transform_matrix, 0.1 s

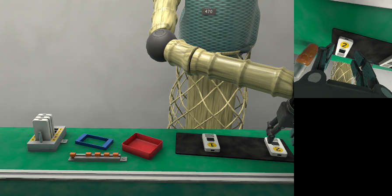R 566 333 828, -49 -11 -86, 21 -98 0, 60. Base. Camera 1420 215 1257, -86 -36 -37, -38 92 0
matrix: 0.843 0.213 -0.495 0.566 0.185 -0.977 -0.106 0.333 -0.506 -0.002 -0.863 0.828; gripper: 0.060
base: 0.000 0.000 0.000

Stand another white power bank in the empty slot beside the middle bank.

matrix: 0.843 0.213 -0.495 0.559 0.185 -0.977 -0.106 0.332 -0.506 -0.002 -0.863 0.817
